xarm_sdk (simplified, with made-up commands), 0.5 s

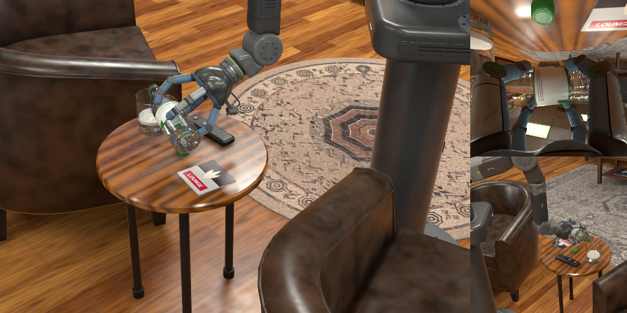R 562 193 611, 74 45 -50, -8 80 60, 78, tips 0 -48 146, 49 -4 146, -2 46 146, -47 5 146. Camera 354 1509 1433, 4 -82 -57, -100 -7 2
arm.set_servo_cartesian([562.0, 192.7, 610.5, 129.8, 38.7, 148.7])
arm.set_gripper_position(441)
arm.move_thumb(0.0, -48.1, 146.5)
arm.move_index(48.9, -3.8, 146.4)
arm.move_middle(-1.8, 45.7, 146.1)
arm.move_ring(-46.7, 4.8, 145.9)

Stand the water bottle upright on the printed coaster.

arm.set_servo_cartesian([563.1, 190.5, 597.1, 138.1, 47.6, 154.5])
arm.set_gripper_position(358)
arm.move_thumb(0.0, -32.5, 143.5)
arm.move_index(27.3, 0.2, 142.0)
arm.move_middle(0.2, 28.0, 142.1)
arm.move_ring(-26.5, -0.2, 141.9)
